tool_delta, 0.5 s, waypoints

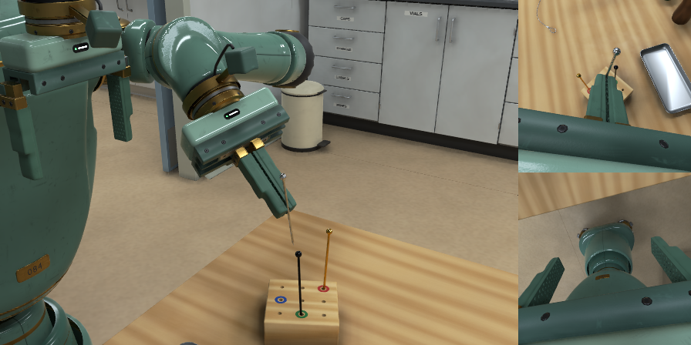R -192 221 559, 0 100 0, -55 0 -83, 110. L 19 284 545, 52 65 -55, -83 25 -49, 1. Camera 430, -1 41 91, 100 2 0

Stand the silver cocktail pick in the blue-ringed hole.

R500500500500500500500 L474520522492517473499
